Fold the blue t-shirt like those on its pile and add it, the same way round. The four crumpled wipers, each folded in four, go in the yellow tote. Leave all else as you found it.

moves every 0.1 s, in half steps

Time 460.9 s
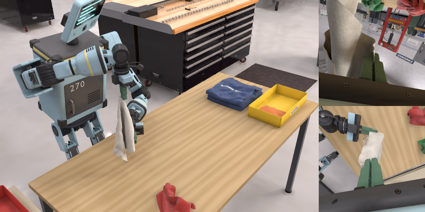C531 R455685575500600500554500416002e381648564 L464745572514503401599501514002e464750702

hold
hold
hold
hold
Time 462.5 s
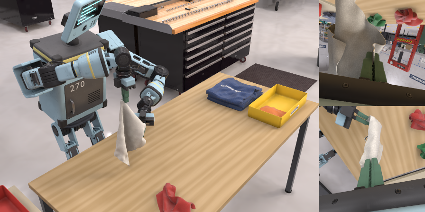C531 R457689574500600500560500420002e382650564 L474740582493528404600499493002e493719707

R507512498501494498500 L532484533524518497500
R507512498501496498500 L527484529524516497500
R507512498501496498500 L530482526522516496500
R507512498503496497500 L529484525521514494500
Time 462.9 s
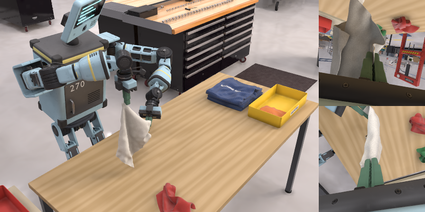C531 R459691574501600502563501422002e383652564 L480737588484543411598498481002e502690707

R507512498503496497500 L530484526521514492500
R507512498503496497500 L530482526521514492500
R508512497504496495500e498502499 L534478528521512494500
R508512497 L531480525521512494500e459388459
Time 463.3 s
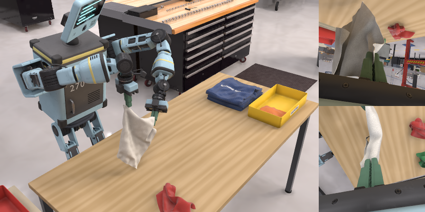C531 R460694573504600504565501424002e383653563 L487732593478555419596497472002e497659699

R505512497503498497500 L526480522517510493500e472432478
R507516498501496498500 L521488521515510495500e486466495
R507510498501496498500 L523482520515510495500e492478506
R510510498503496497500 L527476524521514494500e492478506
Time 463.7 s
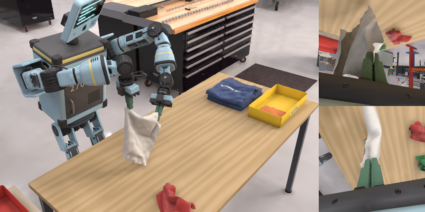C531 R462696573505600505567501426002e383654563 L492728598474565429593497464002e493648698

R511522496505496497500 L532474531527516494500e490478502
R512522495505494494500 L535472530529518491500e487476497
R515520495505494494500 L534468528529518485500e484474488
R515528495505494494500 L530472526530518484500e482476481
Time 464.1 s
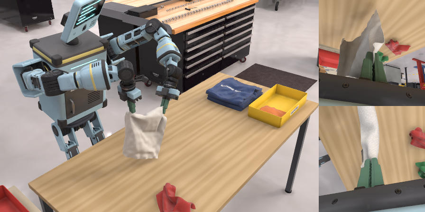C531 R465701572508599510570501428002e384658562 L499723604472580447587498452002e491644697

R515526495507494492500 L531470525529516483500e480476480
R515526495508496491500 L530470524527516481500e480478477
R515528495508496491500 L528470522527518481500e483484471
R515530495507494492500 L525472520529518483500e485492468
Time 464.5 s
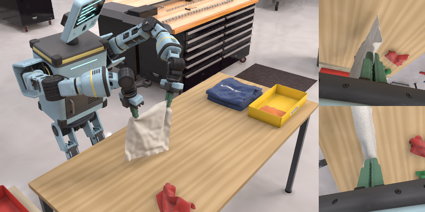C531 R468708570514598515573500431002e384663560 L505716609479592468580498440002e487639693

R515526495507494492500 L524472516527516481500e485494471
R512520495505496494500 L516476512522514484500e486494477
R508516497504496495500 L509484508516510490500e492500479
R504510498503498497500 L505492504510506495500
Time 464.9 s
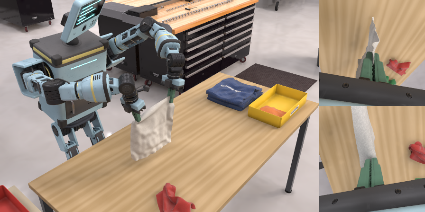C531 R470712570517597519575500434002e384667560 L508712612486598484575500433002e484638688

hold
hold
R500500500
hold
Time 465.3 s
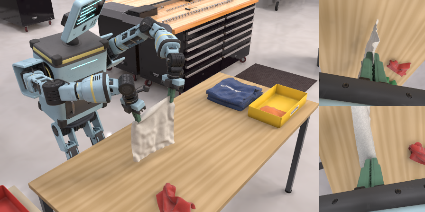C531 R471712570518596519575500434002e384667559 L509711612486598484574500433002e484638687

hold
hold
hold
hold
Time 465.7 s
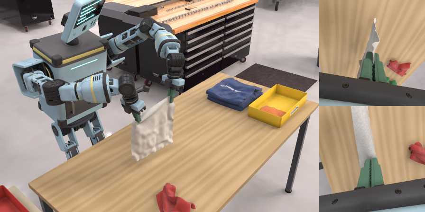C531 R471712569518596519575500434002e384667559 L509712612486598484574500433002e484638687

hold
hold
hold
hold
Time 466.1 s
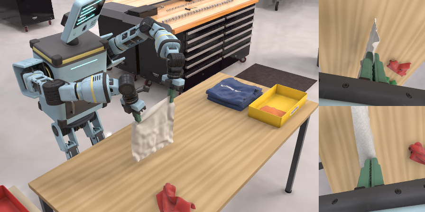C531 R471712569518597519575500434002e384667559 L509712612486598484574500433002e484638687

hold
hold
hold
hold
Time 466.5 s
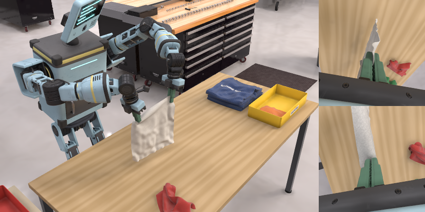C531 R471712569518597519575500434002e384667559 L509712612486598484574500433002e484638687

hold
hold
hold
hold
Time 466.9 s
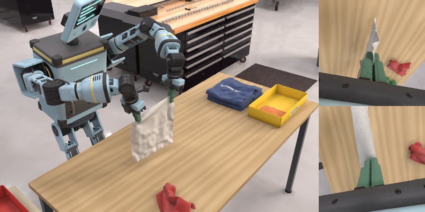C531 R471712569518597519575500434002e384667559 L509712612486598484574500433002e484638687

hold
hold
hold
hold
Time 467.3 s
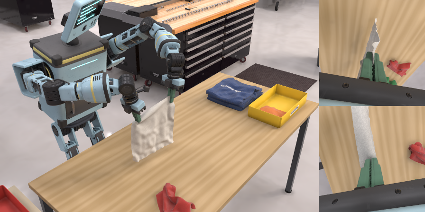C531 R471712569518597519575500434002e384667559 L509712612486598484574500433002e484638687

hold
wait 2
R495506506497500503500 L495508506501500498500
R485512514496500505500 L487516515e504496517
R476520521495500506500 L477522523503500497500e512500526
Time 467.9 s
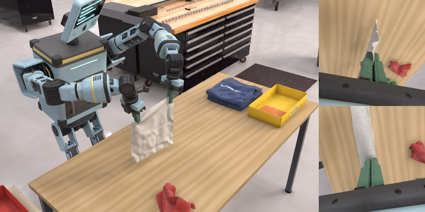C531 R469713571516597518575500434002e384667559 L507713613487598485574500433002e484638688

R470526525492500506500 L472526529504500495500e512500529
R466532526491500508500 L468532530505500497500e513504530
R466528526492500506500 L469528529503500497500e512502532
R465534528495500503500 L469534529500500497500e513506533
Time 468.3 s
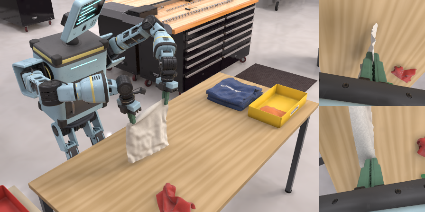C531 R463719576511599512574500433002e380667557 L501720619490599488574500433002e487638695

R466530529494500498500 L469530529497500495500e515508537
R468528528494500495500 L466528529494500495500e514506542
R466532529495500496500 L466534529495500496500e515512534
R466530526497500495500 L471530527495500496500e514512536
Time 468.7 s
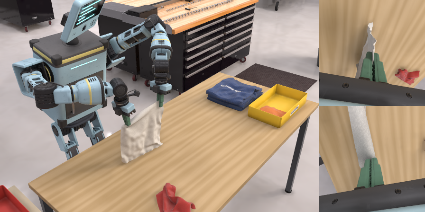C531 R456726583514599508574495433002e375668553 L494727626494599485574494433002e490640703

R469528526497500495500 L471528527495500496500e513514533
R468532528495500496500 L468530528495500496500e513516530
R468532528497500497500 L466532529e514522526
R468528528497500497500 L468530528498502496500e513520525
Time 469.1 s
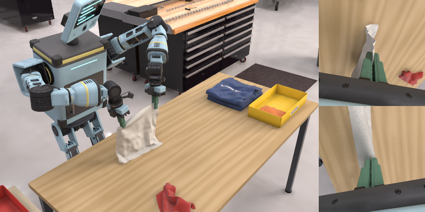C531 R449733589517598505574490433002e371670551 L487733631496598482574490434002e493644709

R468530528497500497500 L468532528498502496500e514526523
R466536526498500499500 L468536528498500499500e516530522
R469532526500500497500 L471532527497500497500e514530523
R468532528498500499500 L469532529e514534520
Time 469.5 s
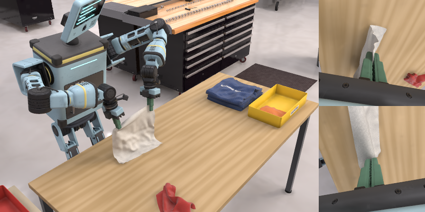C531 R442740595519598504574488434002e369672550 L481740637499598480574487434002e496649714

R468532528 L468532528498500499500e514536520
R468530528 L468532528499500502500e513536519
R465532528502500501500 L468534528500500503500e512542516
R465534528503500503500 L468534528503500503500e514546515
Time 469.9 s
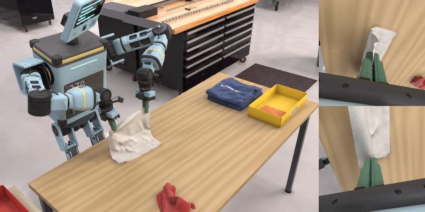C531 R435747601519598504574488434002e369675549 L474747644499598480574487434002e499658718

R468530528503500503500 L466532526503500503500e512552516
R468532528502500504500 L465534528502502504500e515584529
R469530526502500504500 L468530525502500504500e512612540
R475526523 L475528523e506606535
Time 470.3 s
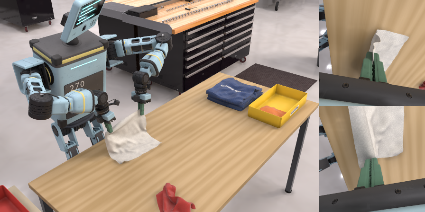C531 R428754607517598505574491433002e369679549 L467754649496598482574491433002e502675723

R483518517 L483518517e499576526
R486512509 L489512509e498542514
Le498516506
hold
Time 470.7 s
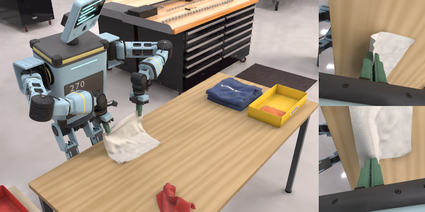C531 R426756609517598505574491433002e370680549 L464757652497598482574491434002e502686727

hold
hold
hold
R505504497500500506500 L504502495509500502500
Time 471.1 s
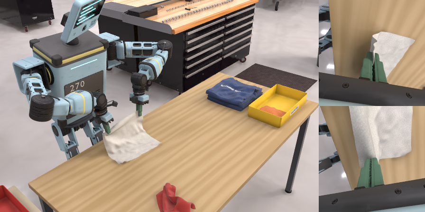C531 R426756609517598506574491433002e370680549 L464757652496598482574491434002e502686727

R511508491501500514500 L509506489516500503500
R516514485501498523500 L517512480523502507500
R520518480502498525500 L524516476529502510500
R521522479502500525500 L525520474530500508500
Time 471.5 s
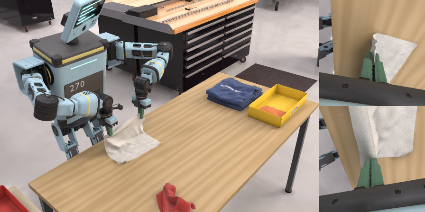C531 R429759606502600507575503434002e374681552 L468759648491600499574505433002e503685717

R521524479501500523500 L522522474527500508500
R521524479504500517500 L521524476520500510500
R521526479506500511500 L522524474514500512500
R520526480508500509500 L522526474511500512500
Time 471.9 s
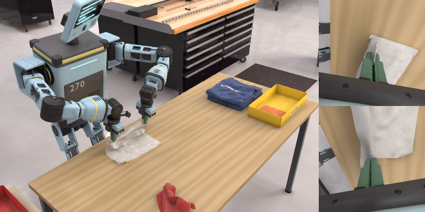C531 R433764602489599510574515434002e379686555 L473764643484598515573522435002e501688705

R519528482508500509500 L524528476509500511500
R519530482508500509500 L521530479511500512500
R519530482508500507500 L519532479511500512500
R517530483508500507500 L519532479509500511500
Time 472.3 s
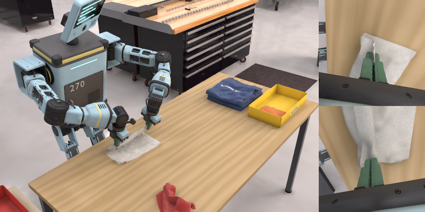C531 R437770598482597516572524435002e382691557 L477770638475594522570534437002e499693697

R516532485506500508500 L517532480509500508500
R516532485505500507500 L517532483509500508500
R513532488505500507500 L515532486509500511500
R511530491506500505500 L509532489508500509500
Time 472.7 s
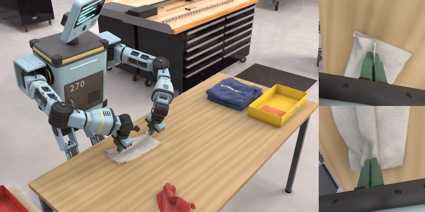C531 R441777594477595521571531436002e385697560 L481777634468590529567543440002e496699689

R507530495505500504500 L505530491506500505500
R503524497 L504524495503500503500
R500516500502500501500 L501516498502500501500
R500508500 L500508500
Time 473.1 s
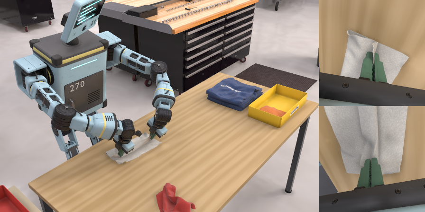C531 R441782594475594523570534437002e386701563 L482782633465588531566547441002e493703685

hold
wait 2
R500500500
hold
R500500500500500500522 L500500500502500501522
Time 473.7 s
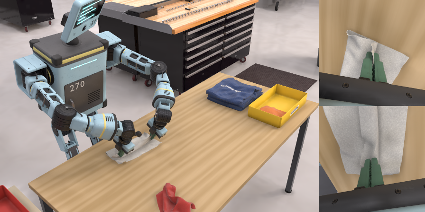C531 R441783594475594523570534437005e386701563 L482783633465588532566547441002e493703685

hold
hold
hold
hold
